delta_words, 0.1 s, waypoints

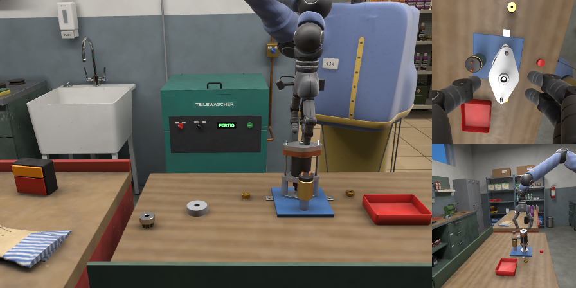R 246 360 1072, 0 100 0, -1 0 100, 71, tips 0 -48 176, 15 46 178, -15 46 178. Base. Camera 578, -1 34 94, 100 2 0

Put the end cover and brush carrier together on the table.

R down 18 ccw 2 open 2t500499500i500500500m500500500 B501500500
